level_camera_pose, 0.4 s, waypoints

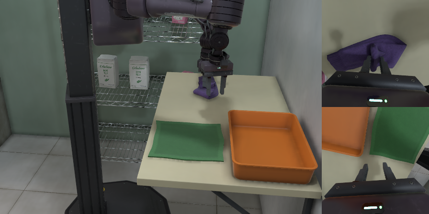R 209 598 1309, 0 100 0, -98 0 -20, 44. L 217 710 1652, 0 100 0, -44 0 -90, 26. Base. Camera 1531, 0 45 89, 100 0 0
R552650577500600500402500480044 L554677663500600500456500410026 B500500500

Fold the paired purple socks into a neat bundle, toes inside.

L554672663500600500456500410029
